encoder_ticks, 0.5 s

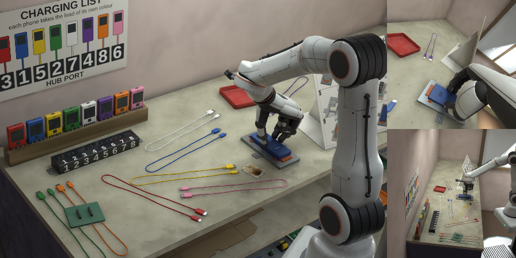R joints 30 9 120 -65 66 95, 406 -348 46, 1 -1 -100, -40 -92 1, 31, tips 20 42 175, 32 92 177, 9 97 177, -15 61 80, -32 59 73. Torso joints 422. Camera -144 1156 1139, 39 -72 -57, -85 -52 8
2385,2154,3415,1313,2796,3133,31,20,42,175,32,92,177,9,97,177,-15,61,80,-32,59,73,422

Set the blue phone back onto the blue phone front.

2383,2150,3417,1314,2804,3121,16,23,54,173,32,89,176,9,90,175,-14,61,81,-31,59,72,421
